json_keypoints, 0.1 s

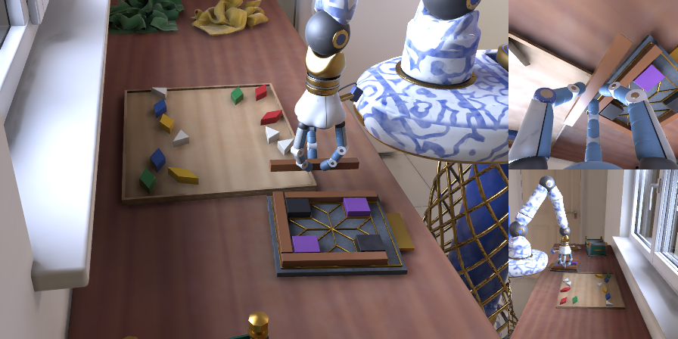R 338 128 69, 0 0 -100, 4 100 0, 22, tips 0 -22 146, 15 10 146, -15 9 146. Base. Camera 640 1050 667, -17 -82 -54, -98 18 3
{"arm": {"points": [337.8, 127.9, 188.9, 337.2, 106.9, 68.9, 338.7, 149.1, 68.9], "thumb": [0.0, -21.5, 146.2], "index": [15.0, 9.7, 145.9], "middle": [-15.3, 9.4, 145.6]}, "base": [0.0, 0.0, 0.000]}

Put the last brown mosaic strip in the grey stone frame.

{"arm": {"points": [328.2, 145.6, 189.9, 330.1, 132.2, 69.9, 326.6, 159.3, 69.9], "thumb": [0.0, -16.3, 144.4], "index": [11.0, 4.7, 142.9], "middle": [-11.4, 6.8, 144.0]}, "base": [0.1, 0.0, 0.000]}
